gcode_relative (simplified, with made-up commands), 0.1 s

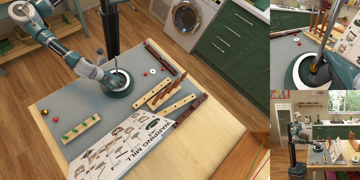R 527 -170 47, -26 32 -91, 77 63 0, 41, tips 15 19 124, 24 75 125, 6 75 126, -10 40 66, -21 39 60. Base. Camera 882 -275 726, -35 24 -91, 40 91 9

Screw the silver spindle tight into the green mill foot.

G91 G1 X0.6 Y-0.2 Z0.4 A0.0 B0.1 C10.9 S40.9
